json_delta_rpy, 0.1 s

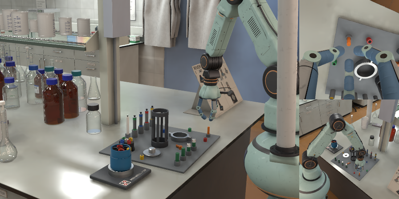R 357 -214 905, -1 0 -100, 18 98 0, 20, tips 0 -18 147, 16 9 147, -16 9 146. Base. Camera -303 1311 1446, 52 -81 -27, -84 -54 1

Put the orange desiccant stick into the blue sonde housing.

{"arm": {"position": {"x": 0.6, "y": -0.6, "z": -8.3}}}
